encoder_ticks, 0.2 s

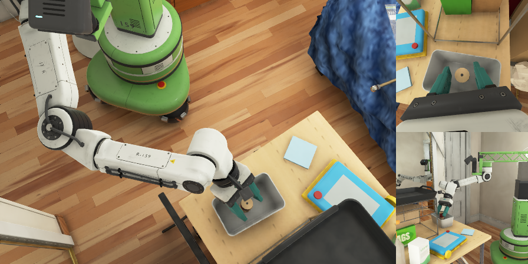R joints -25 76 -73 71 -128 65 29, 665 645 953, 27 59 -76, 91 -41 0, 54. Torso joints 375. Camera 832 565 1864, -33 -10 -94, -29 96 0
1764,2912,1215,2858,594,2784,2377,54,375

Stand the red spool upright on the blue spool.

1764,2920,1219,2861,600,2793,2378,54,375
